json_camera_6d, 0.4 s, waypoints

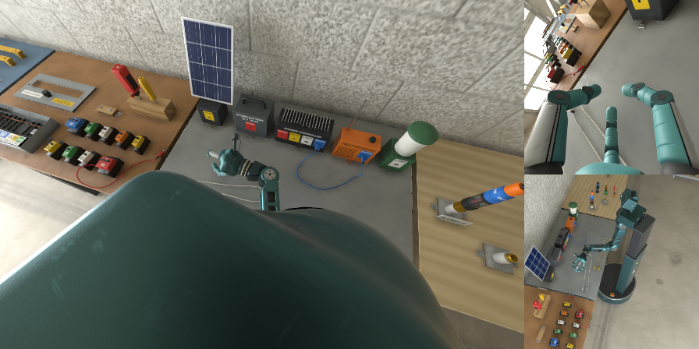R -184 -65 762, -71 -22 67, 57 39 73, 38, tips 0 -27 153, 24 14 153, -24 14 153. Base. Head 41 64. Camera 720, 0 -44 -90
{"arm": {"position": [-0.184, -0.065, 0.762], "rotation": [0.416, -0.897, 0.151, 0.565, 0.385, 0.729], "gripper": 0.038, "thumb": [0.000, -0.027, 0.153], "index": [0.024, 0.014, 0.153], "middle": [-0.024, 0.014, 0.153]}, "base": [0.000, 0.000, 0.000], "head": [0.723, 1.120]}

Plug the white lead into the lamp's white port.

{"arm": {"position": [-0.326, 0.003, 0.719], "rotation": [0.097, -0.898, 0.430, 0.681, 0.375, 0.629], "gripper": 0.038, "thumb": [0.000, -0.027, 0.152], "index": [0.024, 0.014, 0.152], "middle": [-0.023, 0.013, 0.152]}, "base": [0.000, 0.000, 0.000], "head": [0.722, 1.120]}
